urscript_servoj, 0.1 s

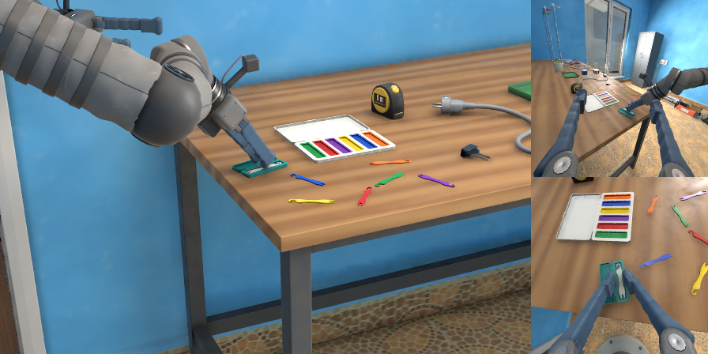R joints 55 30 -80 96 47 -81 -87, 637 -99 31, 62 4 -79, 6 -100 0, 14. L joints -1 28 -3 119 -108 48 -64, 531 142 216, 64 -76 -7, -77 -64 -5, 124. Camera -122 -1354 618, 48 78 -39, 85 -53 -3
servoj([0.9616, 0.5151, -1.3890, 1.6671, 0.8240, -1.4220, -1.5261]) # right
rq_move(227) # right
servoj([-0.0241, 0.4868, -0.0600, 2.0799, -1.8892, 0.8428, -1.1225]) # left
rq_move(0) # left

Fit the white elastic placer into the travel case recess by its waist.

servoj([0.9880, 0.5321, -1.3721, 1.7232, 0.8792, -1.4859, -1.5085]) # right
